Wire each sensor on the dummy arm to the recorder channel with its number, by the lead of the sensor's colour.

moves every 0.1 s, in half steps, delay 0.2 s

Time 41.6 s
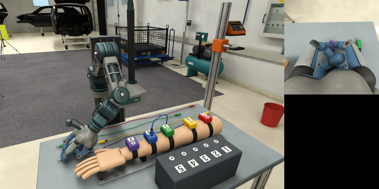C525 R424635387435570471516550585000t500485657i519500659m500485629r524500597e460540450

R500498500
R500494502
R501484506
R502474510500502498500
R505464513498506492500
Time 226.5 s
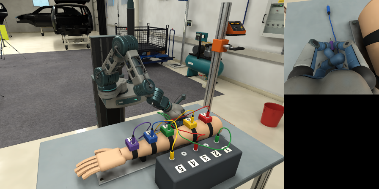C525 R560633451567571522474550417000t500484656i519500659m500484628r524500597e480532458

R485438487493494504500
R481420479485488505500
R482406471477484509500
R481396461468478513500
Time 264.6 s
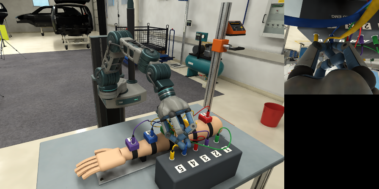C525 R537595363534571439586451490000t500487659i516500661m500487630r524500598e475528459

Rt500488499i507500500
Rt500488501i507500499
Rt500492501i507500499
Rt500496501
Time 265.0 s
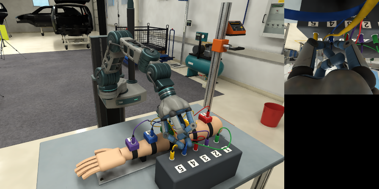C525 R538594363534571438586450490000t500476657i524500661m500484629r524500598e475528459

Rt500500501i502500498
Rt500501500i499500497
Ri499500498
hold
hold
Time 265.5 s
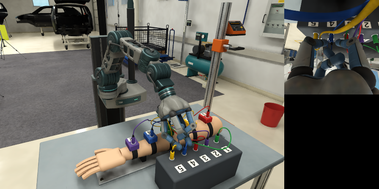C525 R538594363534571438586450490000t500472658i528500658m500484629r524500598e475528459

R496490509
R490480519
R484466528
R479458537
R477450544
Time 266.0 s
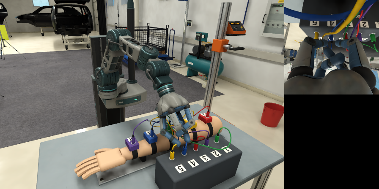C525 R536590366534571438586450490000t500472658i528500658m500484629r524500598e472525462

R475446546
R476452542
R482464532
R492480518
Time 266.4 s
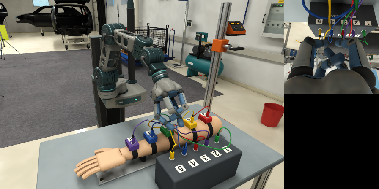C525 R531580375534571438586450490000t500471658i528500658m500484629r524500598e465520471

hold
hold
hold
hold
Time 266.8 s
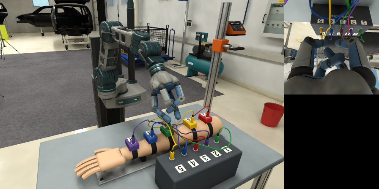C525 R529577378534571438586450490000t500471658i528500658m500484629r524500598e463519473

R490484519t500491500i510500500m500542527r464500550
R479468537t500481500i519500500m500556527r440500558
R471454555m500555524r442500550
R466456562m500537509r451500524e449488548
R466458569r472500508
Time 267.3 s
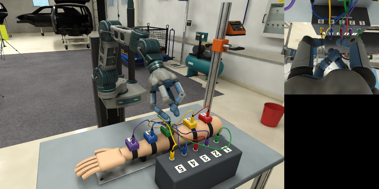C525 R527573383534571438586450490042t500459658i539500658m500521653r492500644e458516479

R464460571m500509501r484500503
R470466562
R478476548
R484486532
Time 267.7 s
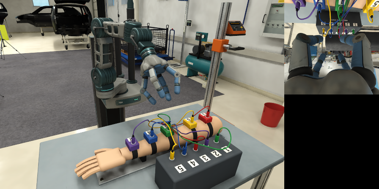C525 R520564397534570438586450490074t500453658i547500658m500546658r455500657e447515490

R492490520
R496496509
hold
hold
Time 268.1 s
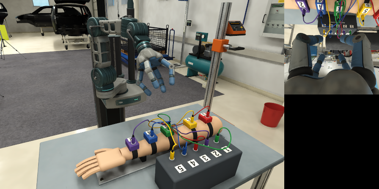C525 R517561403534571438586450490075t500453658i547500658m500547658r453500657e443515493

hold
R500500500
hold
hold
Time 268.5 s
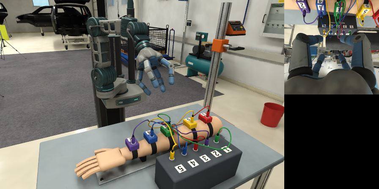C525 R517561403534571438586450490075t500453658i547500658m500547658r453500657e443515493

hold
hold
hold
hold
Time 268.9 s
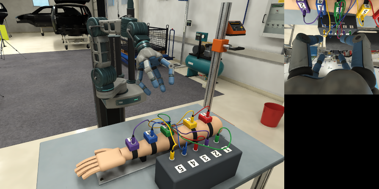C525 R517561403534571438586450490075t500453658i547500658m500547658r453500657e443515493

done
